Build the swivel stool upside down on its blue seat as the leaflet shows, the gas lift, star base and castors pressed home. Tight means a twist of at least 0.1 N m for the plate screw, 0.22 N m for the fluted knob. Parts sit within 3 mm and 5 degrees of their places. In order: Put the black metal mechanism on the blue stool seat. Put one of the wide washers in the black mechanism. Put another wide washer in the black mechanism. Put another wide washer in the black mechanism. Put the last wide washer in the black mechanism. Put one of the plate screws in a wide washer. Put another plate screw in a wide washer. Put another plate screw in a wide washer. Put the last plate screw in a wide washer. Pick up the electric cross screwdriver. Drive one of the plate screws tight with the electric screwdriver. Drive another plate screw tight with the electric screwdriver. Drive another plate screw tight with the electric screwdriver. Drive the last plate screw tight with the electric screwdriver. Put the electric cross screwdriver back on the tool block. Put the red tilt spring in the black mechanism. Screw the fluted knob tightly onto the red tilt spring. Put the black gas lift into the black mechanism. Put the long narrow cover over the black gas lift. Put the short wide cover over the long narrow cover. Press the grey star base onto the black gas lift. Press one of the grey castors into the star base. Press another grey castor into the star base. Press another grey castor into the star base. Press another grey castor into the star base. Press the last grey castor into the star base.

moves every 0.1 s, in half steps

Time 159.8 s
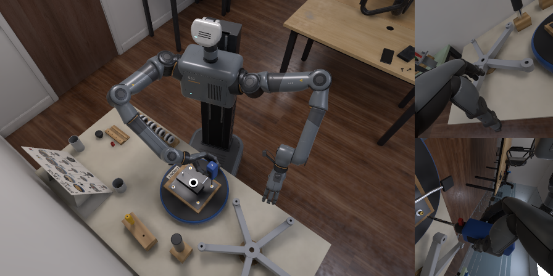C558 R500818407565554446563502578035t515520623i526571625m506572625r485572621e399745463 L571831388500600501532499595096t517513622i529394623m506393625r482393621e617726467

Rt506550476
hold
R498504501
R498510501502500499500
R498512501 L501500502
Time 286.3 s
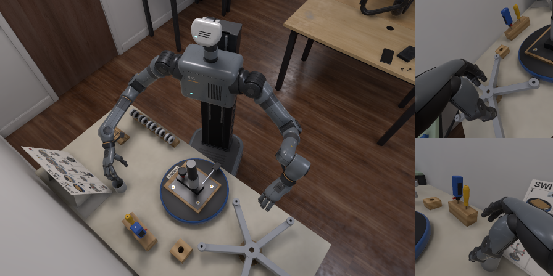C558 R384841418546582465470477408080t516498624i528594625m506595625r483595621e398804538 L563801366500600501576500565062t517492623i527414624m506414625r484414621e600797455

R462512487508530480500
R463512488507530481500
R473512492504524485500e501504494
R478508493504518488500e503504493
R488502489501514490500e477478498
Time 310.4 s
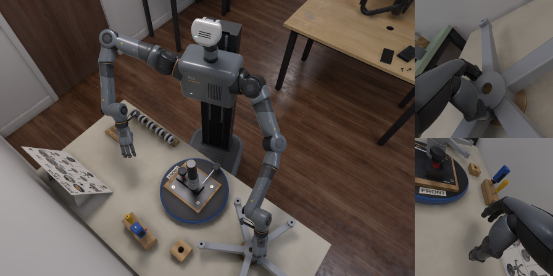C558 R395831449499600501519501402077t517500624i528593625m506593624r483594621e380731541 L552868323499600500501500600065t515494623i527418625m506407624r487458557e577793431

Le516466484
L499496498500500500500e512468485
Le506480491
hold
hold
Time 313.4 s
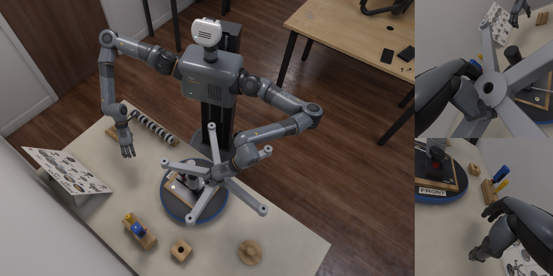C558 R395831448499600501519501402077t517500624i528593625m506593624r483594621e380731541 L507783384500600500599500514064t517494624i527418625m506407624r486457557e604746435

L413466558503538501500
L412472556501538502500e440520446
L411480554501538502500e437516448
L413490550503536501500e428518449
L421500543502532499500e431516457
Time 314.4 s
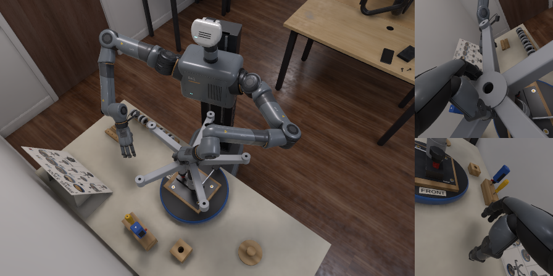C558 R395831448499600501519501402077t517500624i528593625m506593624r483594621e380731541 L477783402500600501595500469064t517494624i527418625m506407624r486457557e581755417

hold
hold
L499492503
L501494502503500498500
L498496501508498497500
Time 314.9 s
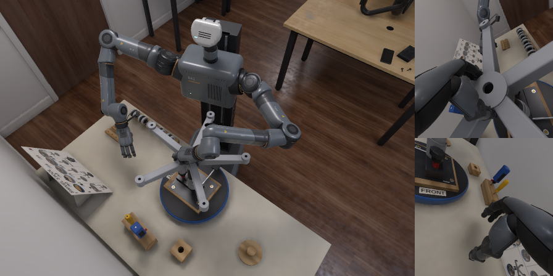C558 R395831448500600501519501402077t517500624i528593625m506593624r483594621e380731541 L476783402500600502595500469064t516493623i527418625m506407624r486457557e581755417

L497498502509496496500
L497498502509496496500
L498496501508498497500
hold
L501492502
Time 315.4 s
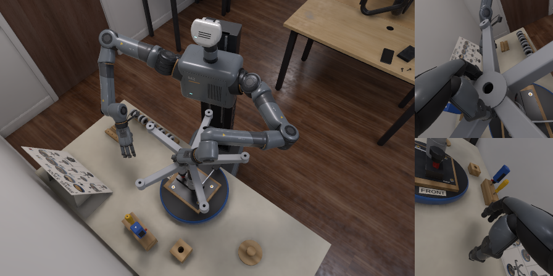C558 R395831448500600501519501402077t517500624i528593625m506593624r483594621e380731541 L476784402502600508596500471064t516493623i527418625m506407624r486457557e579756417

hold
hold
L501492502
L503494501
L503500501
L501508502
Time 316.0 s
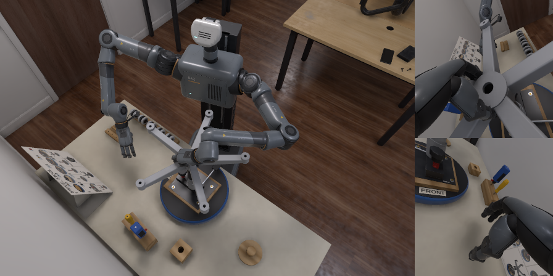C558 R395831448500600501519501402077t517500624i528593625m506593624r483594621e380731541 L476785402502600508596500471064t516493623i527418625m506407624r486457557e579756417

L501518502
L501526502500500500500
L501534504
L501538504500498500500
L502528503
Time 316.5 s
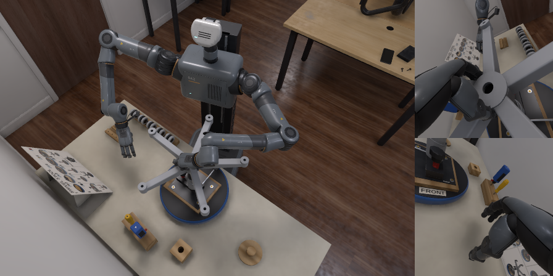C558 R395831448500600501519501402077t517500624i528593625m506593624r483594621e380731541 L476794402502600508596500471064t516493623i527418625m506407624r486457557e581760418

L501516502500500500500
L499504503
hold
hold
L501502502
L501510502
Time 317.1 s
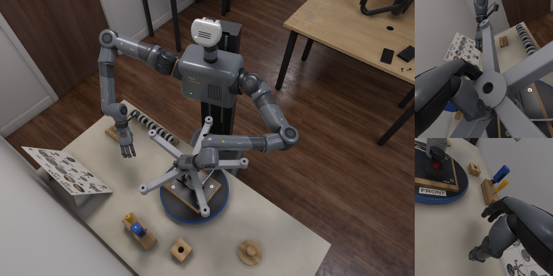C558 R395831448500600501519501402077t517500624i528593625m506593624r483594621e380731541 L476798402501600507596501472064t516494623i527418625m506407624r486457557e581762418

L501514502
L501520502
L501526502
L503532501
L503538501t506445484m500528495
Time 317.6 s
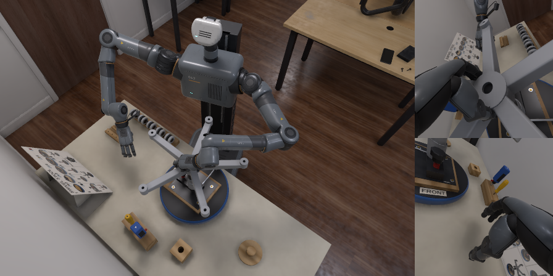C558 R395831449499600501519501402077t517500624i528593625m506593624r483594621e380731541 L476798402501600506596501472064t516494623i527418625m506408624r486457557e581762418

L503542501
hold
hold
L503528501
L503516501
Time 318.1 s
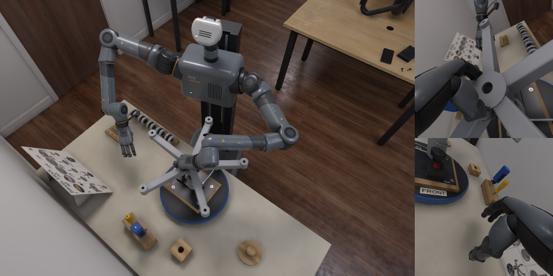C558 R395831449499600501519501402077t517500624i528593625m506593624r483594621e380731541 L476798402501600506596501472064t516494623i527418624m506408624r486457557e581762418

L503504501e503494501
L504496502e503494501
L501488502e506494501
L503484501e502490499
L504482502
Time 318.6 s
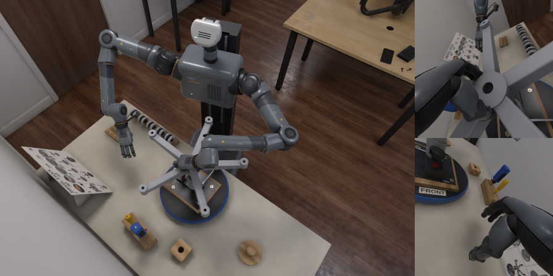C558 R395831448500600501519501402077t517500624i528593625m506593624r483594621e380731541 L476798402502600508596501472064t516494623i527418625m506407624r486457557e581761418

hold
hold
L502490503t502470497i499514499m500515499
Lt500501500i500501500m500501500
Li500499500m500499500
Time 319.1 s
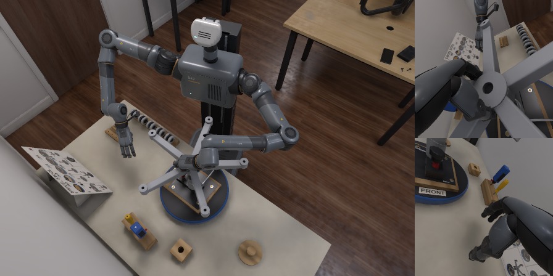C558 R395831448500600501519501402077t517500624i528593625m506593624r483594621e380731541 L476798402502600507596501472068t516495623i527416625m506406624r486457557e581761418

Lt500501500i500499500m500499500
Lt500501500i500498500m500499500
Lt500502500i500498500m500498500
Lt501508499i501492500m500493500r500501504
L499496503t501511499i501485499m500487500r500501505
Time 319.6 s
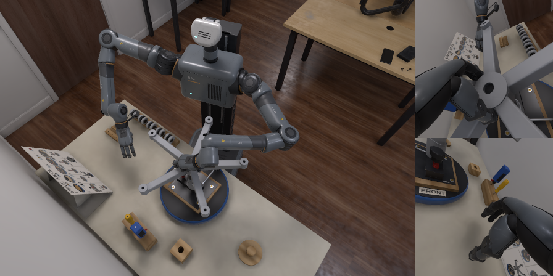C558 R395831448500600501519501402077t517500624i528593625m506593624r483594621e380731541 L476797402502600507596500472079t516501623i527410625m506399625r487458559e581760418

Lt501513499i502481498r500501505
Li502483497m500495500r500501505
Li501493499m500501500r500501504
Li500501501r500501504
hold
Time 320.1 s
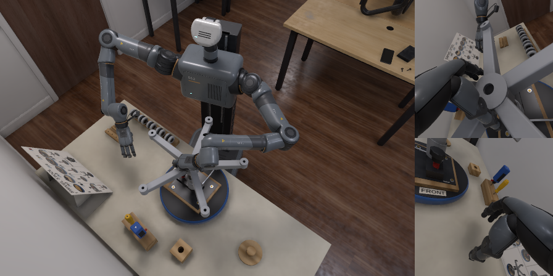C558 R395831448500600501519501402077t517500624i528593625m506593624r483594621e380731541 L476797403502600508596500472096t517512622i529393623m506392625r487459565e581761418

hold
hold
Lm500501500
Lt500499500m500502500
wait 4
L503500501e495528503
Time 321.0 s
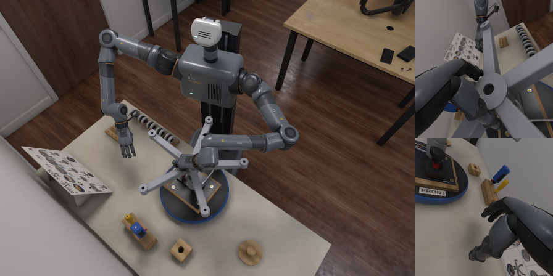C558 R395831449500600501519501402077t517500624i528593625m506593624r483594621e380731541 L476796402502600508596500472096t517511622i529397624m506394625r487459567e581761418

Le488558508
Le482566509
Le476568511
R500498500t500501500i500499500m500498500r500499500 Le473566513
R501486497t500507500i499494500m500493500r501493500 L500488500i500498499e478540507
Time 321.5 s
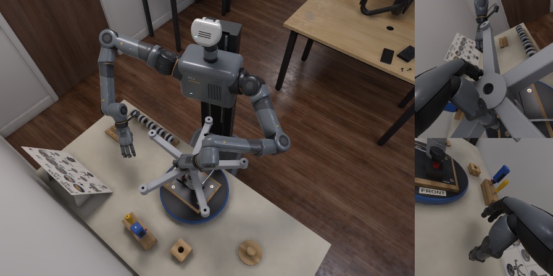C558 R395831448500600501519501402075t517500624i528593625m506592624r483593621e380731541 L476796403501600508596501472096t517511622i529397624m506395625r487459567e576778421

R501470494498500501500t500511500i499489500m500488500r501488500 L500474500
R504450478491496501500t500511500i499489500m500494500e508500516 L500460500
R509436456481490501500t500509500i500495500m500497500r500495500e505492504 L501450502i500497499
R509440434474488501500t500499500m500499500 L500446500
R507448416469490504500t500499500i500499500m500499500r500499500 L499448498
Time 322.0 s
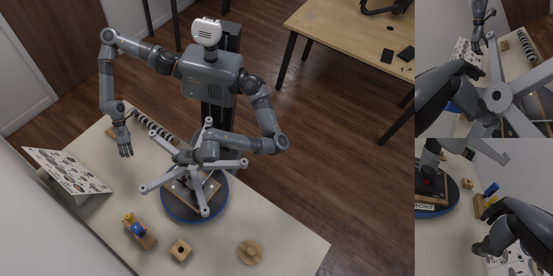C558 R396818439499599488524489404054t517512624i527582625m506584625r484582621e380730543 L476785403502600507596500471096t517511622i529398625m506395625r487459567e573775419

R497462408469498508500t501517498i499489499m500494499 L499450498
R491476410474506512500t500500499i500499500m500499500 L500452500
R486500428483510511500t500507499i500497500m500497500 L500456500
R481524453497512509500t499492500i500505500m500501500e490502445 L500462500
R477540469504516509500e494500444 L498466501
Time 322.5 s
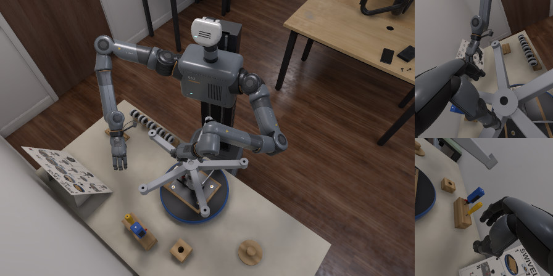C558 R393815417489595472522475406045t517517623i526578625m506580624r484582621e377730528 L476773402502600507596500471096t517511622i529397624m506395625r487459567e570769416

R480550484511516509500e498496446 L503462498502498503500
R486570507522514507500e499498448 L516454487504496509500
R493582529531510503500e502496448 L533456478506490516500
R504584545536504500500e502498456 L554480466509482521500
R515576552537500497500e502502463 L575502457510478522500
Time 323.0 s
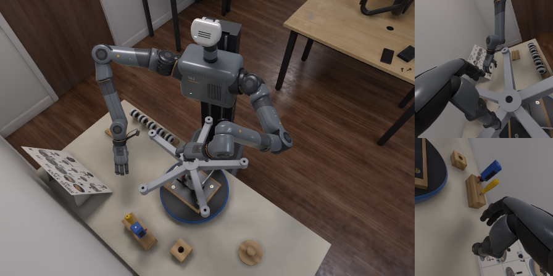C558 R390836424484599499514502401052t516512623i527581625m506581624r484581621e376729514 L484763396488598512597514482096t517511622i529397624m506394625r487459567e576769418

R524570558536496493500e502502467 L591514452509474521500
R529562562533494488500e505500468 L597518455507470517500
R536554565531492485500e506496470 L598522459507470514500
R539546566529488483500e508494468 L597524465507472510500
R541540566531486482500e508494468 L600526470506472506500
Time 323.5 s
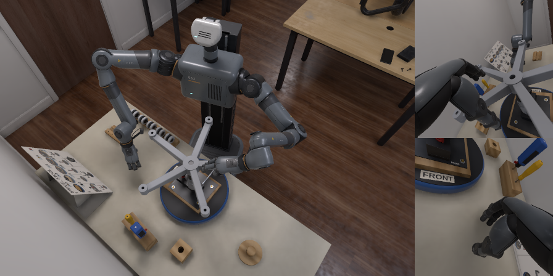C558 R400851442496596528524528407052t516512623i527581625m506581624r484581621e377729505 L510769385470595513595529510096t517511622i529397624m506395625r487459567e596777433

R545532564527486480500e509494467 L602526476505470504500
R548526564523486477500e509494467 L603528482504470502500
R545520561521484477500e502506484 L605528488504472499500
R550512561520484472500e488530515 L604526494504472499500
R551506559519484471500e479546538 L600526499503472498500e525522563
